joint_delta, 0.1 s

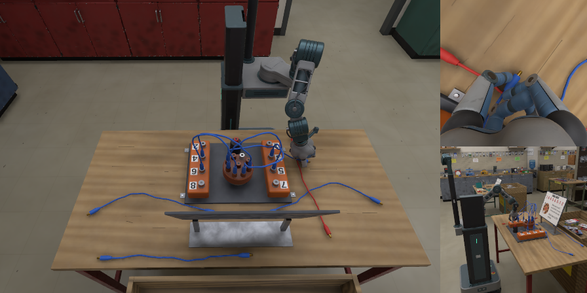R joints 46 64 45 97 -27 45 5, 163 -505 21, 35 5 -93, -11 -99 -9, 10, tips 0 -16 160, -15 0 130, 0 13 156, 23 0 97. Torso joints 569. Base. Camera -253 -1186 990, 1 62 -78, 100 -2 0

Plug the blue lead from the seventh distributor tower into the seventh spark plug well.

R500500496501499502502490t500516493i498500498m500481489r501500502 B500500500
